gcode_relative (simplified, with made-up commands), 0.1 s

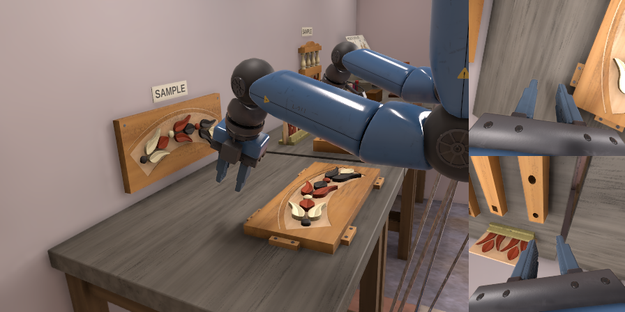R 451 -410 114, 44 -23 -87, -19 92 -35, 33. L 452 102 101, 40 -21 -89, -92 -13 -38, 33. Base. Camera 68 689 366, 51 -81 -30, -85 -52 -7

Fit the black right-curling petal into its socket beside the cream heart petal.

T2 G91 G1 X12.1 Y20.2 Z3.9 A1.2 B-1.1 C2.3 S33.0
